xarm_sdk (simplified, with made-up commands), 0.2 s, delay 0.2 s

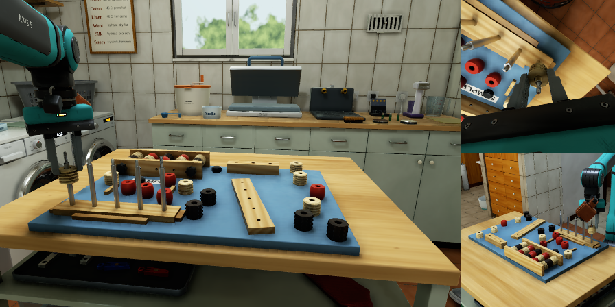R 504 144 998, 0 0 -100, -67 74 0, 31. Camera -37 -218 1180, 96 6 -26, 6 -100 0
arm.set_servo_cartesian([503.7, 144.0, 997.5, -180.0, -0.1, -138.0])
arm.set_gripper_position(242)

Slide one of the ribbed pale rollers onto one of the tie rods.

arm.set_servo_cartesian([503.7, 144.0, 956.0, -180.0, 0.0, -138.0])
arm.set_gripper_position(0)
